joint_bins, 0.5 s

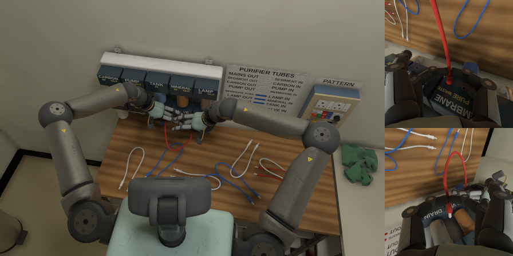R joints 119 27 -109 108 -48 13 87, 538 27 321, 19 44 -88, -8 90 43, 0, tips 0 -11 129, 23 77 145, 0 7 131, -23 77 146. L joints 111 39 -125 90 -40 22 58, 640 162 214, 18 -43 -89, 6 90 -42, 1, tips 0 12 128, 23 -78 145, 0 -7 130, -23 -78 145. Torso joints 777. Base. Camera -130 -68 1329, 56 8 -83, 16 -99 2

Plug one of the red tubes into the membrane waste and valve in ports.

130 129 129 132 127 127 130 0 128 128 128 128 128 128 128 128 128 128 128 128 133 134 125 142 130 122 133 0 128 128 128 128 128 128 128 128 128 128 128 128 127 129 128 128
